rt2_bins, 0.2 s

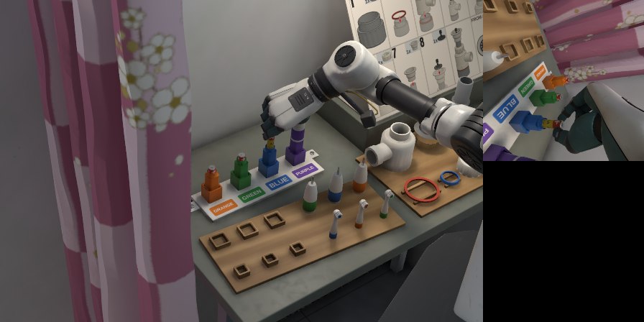R 573 -383 913, 52 -12 -84, 28 96 3, 3, tips 15 34 124, 16 58 125, 7 45 63, -10 42 56, -22 41 51. Base. Camera -25 711 1930, 39 -64 -66, -84 -55 4

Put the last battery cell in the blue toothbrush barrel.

0 128 128 118 128 128 128 255 128 128 128 128 128 128 128 128 128 128 128 128 128 128 128 128 128 128
